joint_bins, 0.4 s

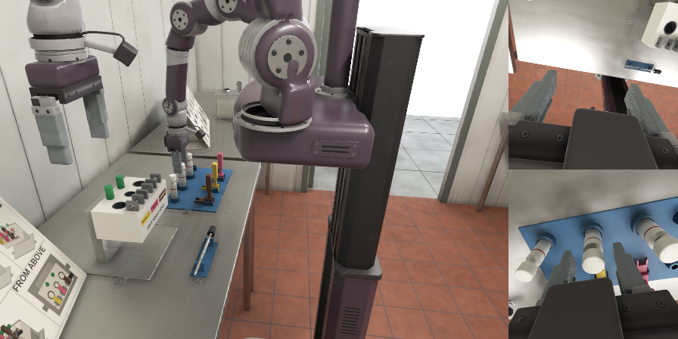R joints 19 62 33 76 0 10 -19, 414 -313 96, -1 0 -100, 0 -100 0, 52. L joints 21 9 14 120 1 38 -22, 350 299 427, 0 -1 -100, 0 -100 1, 94. Torso joints 971. Base. Camera 31 756 624, 10 -89 -44, -99 -12 2

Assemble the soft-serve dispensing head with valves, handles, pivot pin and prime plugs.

128 129 128 127 128 128 128 142 128 128 128 128 128 128 128 255 128 128 128 128
